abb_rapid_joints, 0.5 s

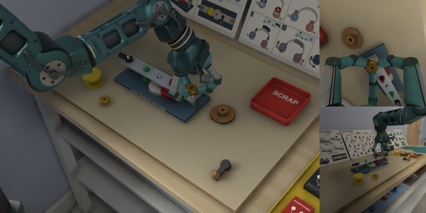R joints 43 18 74 -32 -67 -125, 368 -342 75, -1 1 -100, 4 100 1, 27, tips 0 -23 135, 18 11 135, -19 11 135. Torso joints 813. Base. Camera -441 -454 894, 67 16 -72, 13 -99 -9
MoveAbsJ [43.1,17.8,74.0,-31.8,-67.0,-125.0], vmax, fine, tool0;
g_MoveTo 27.5;
Set_thumb [0.0,-23.4,135.2];
Set_index [18.3,10.6,135.3];
Set_middle [-18.7,10.8,135.3];
Set_torso [812.9];
Set_base [0.0,0.0,0.0];

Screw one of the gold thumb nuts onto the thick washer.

MoveAbsJ [47.4,13.7,79.9,-12.1,-55.0,-161.5], vmax, fine, tool0;
g_MoveTo 12.0;
Set_thumb [0.0,-15.9,132.1];
Set_index [9.0,5.2,129.7];
Set_middle [-9.2,5.3,129.6];
